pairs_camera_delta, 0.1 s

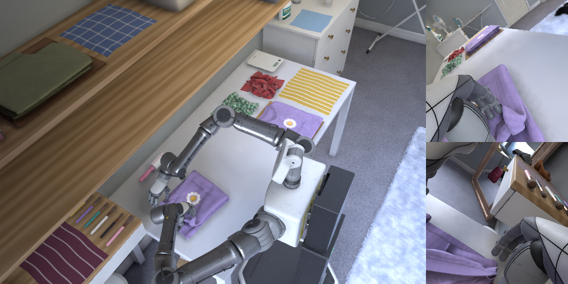R -258 301 1919, 6 67 74, -68 57 -46, 49, tips 13 18 134, 25 83 135, 6 83 136, -12 84 131. L -124 377 1839, 12 62 78, -61 66 -44, 49, tips 13 -18 134, 25 -83 135, 6 -83 135, -11 -84 131. Base. Camera 1685, -7 -66 -75

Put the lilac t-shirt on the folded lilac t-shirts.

R: position x=+9 y=-4 z=+5 rotation rx=-3.8 ry=-2.1 rz=+2.2 grip=+1 thumb thumb_x=+0 thumb_y=-1 thumb_z=+0 | L: position x=+12 y=-6 z=+3 rotation rx=-4.3 ry=-2.1 rz=+3.1 grip=+1 thumb thumb_x=+0 thumb_y=+0 thumb_z=-1 index index_x=+0 index_y=+0 index_z=+0 middle middle_x=+0 middle_y=+0 middle_z=+0 ring ring_x=+0 ring_y=+0 ring_z=+1 | base forward=+0 left=+0 turn_left=+0.0
